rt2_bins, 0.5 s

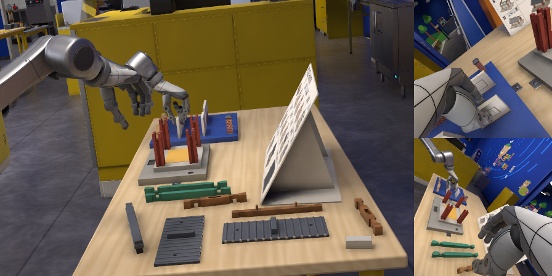R 556 -308 240, 16 23 -96, 55 79 28, 40, tips 14 23 134, 25 79 135, 6 79 136, -11 80 131. L 630 358 53, 1 0 -100, -100 7 -1, 0, tips 17 -38 134, 17 -62 136, 7 -47 80, -11 -44 71. Base. Camera 724 -1599 536, 0 96 -27, 99 -3 -11

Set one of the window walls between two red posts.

0 128 128 128 128 128 128 158 128 128 128 128 128 128 128 128 128 128 128 128 128 128 139 128 128 128 255 131 108 119 132 148 118 128 128 124 128 128 126 128 128 128
